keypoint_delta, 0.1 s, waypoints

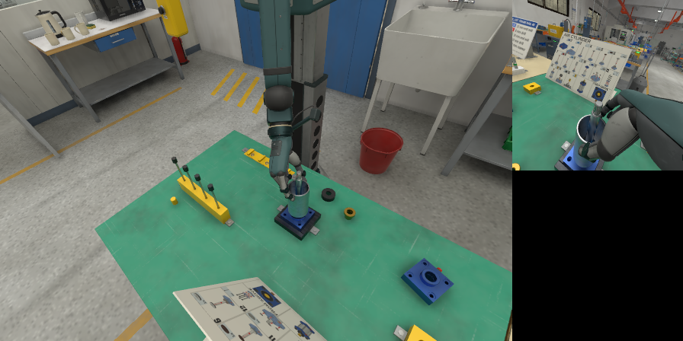R 51 495 396, 39 88 -27, -56 0 -83, 33, tips 16 12 125, 16 77 125, 6 44 63. Base. Camera 645, -8 72 69, 99 11 0

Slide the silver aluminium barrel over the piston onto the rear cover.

R500517500492500487509500512t502525496i502477495m500499501 B500500500
